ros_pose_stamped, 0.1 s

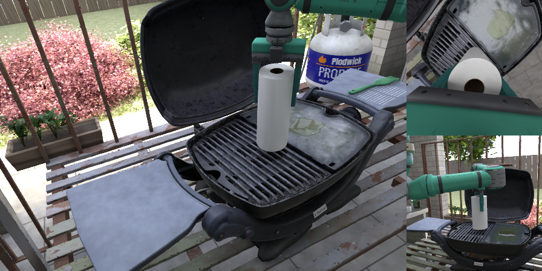R 541 336 410, 0 0 -100, 0 -100 0, 91. Camera -207 254 791, 77 32 -55, 34 -94 -8
pose: {position: {x: 0.5414, y: 0.3363, z: 0.4104}, orientation: {x: -1.000, y: -0.001, z: 0.001, w: 0.001}}
gripper: {position: 0.0908}

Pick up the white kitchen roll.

pose: {position: {x: 0.5703, y: 0.2960, z: 0.4102}, orientation: {x: -1.000, y: -0.001, z: 0.000, w: 0.000}}
gripper: {position: 0.0829}
